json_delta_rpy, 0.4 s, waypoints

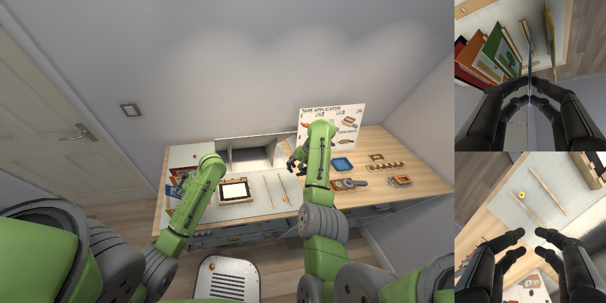R 541 -271 175, 0 0 -100, 46 89 0, 15, tips 18 -16 147, 18 15 146, -18 15 146, -18 -15 146. L 369 238 175, -2 58 -81, -100 6 7, 0, tips 18 6 146, 18 -8 146, -18 -7 146, -18 5 146. Base. Head 7 51. Camera 109 9 794, 63 8 -77, 12 -99 0

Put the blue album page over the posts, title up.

{"right": {"position": {"x": 0.0, "y": -0.4, "z": -0.1}, "rotation": {"roll": 0.1, "pitch": -0.1, "yaw": 0.5}, "grip": 0.13, "thumb": {"thumb_x": 0.0, "thumb_y": -0.1, "thumb_z": -0.4}, "index": {"index_x": 0.0, "index_y": 0.3, "index_z": 0.1}, "middle": {"middle_x": 0.0, "middle_y": 0.7, "middle_z": -0.1}, "ring": {"ring_x": 0.0, "ring_y": -0.5, "ring_z": -0.3}}, "left": {"position": {"x": -0.5, "y": -8.1, "z": 22.9}, "rotation": {"roll": 16.6, "pitch": 5.6, "yaw": -16.7}, "thumb": {"thumb_x": -0.1, "thumb_y": -22.0, "thumb_z": -12.4}, "index": {"index_x": 0.0, "index_y": 29.4, "index_z": -18.2}, "middle": {"middle_x": 0.0, "middle_y": 29.7, "middle_z": -18.9}, "ring": {"ring_x": 0.0, "ring_y": -27.6, "ring_z": -17.8}}, "base": {"forward": -0.3, "left": -0.2, "turn_left": 0.0}}
